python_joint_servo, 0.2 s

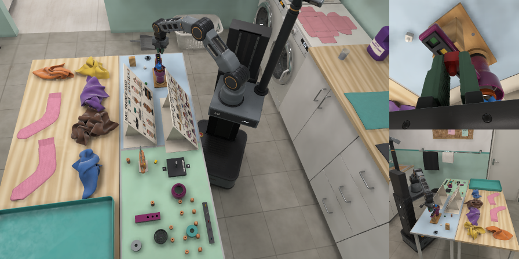R joints 112 50 69 0 60 -113, -155 -535 178, 0 -1 -100, -2 100 -1, 15. Torso joints 558. Base. Camera 1161 17 1347, -55 -11 -83, -29 95 7
arm.servo_j([1.953, 0.868, 1.209, 0.000, 1.053, -1.969])
arm.gripper.move(0.015)
torso.move(0.558)
base.move(0.000, 0.000, 0.000)

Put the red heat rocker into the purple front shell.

arm.servo_j([1.901, 0.815, 1.293, 0.001, 1.030, -2.177])
arm.gripper.move(0.008)
